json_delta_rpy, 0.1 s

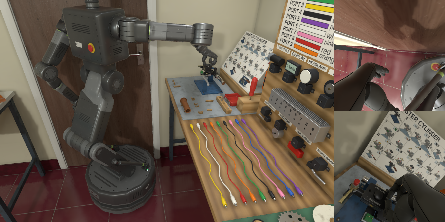R 522 -400 964, 7 1 -100, 70 -71 4, 0, tips 18 36 106, 19 54 108, 7 45 64, -10 42 58, -22 41 52. L -70 257 531, -11 -55 -83, 5 -84 54, 96, tips 15 12 123, 21 -106 124, 4 -106 125, -13 -107 122, -28 -104 102. Base. Camera -740 -973 1484, 68 50 -54, 59 -81 0

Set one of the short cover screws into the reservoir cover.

{}
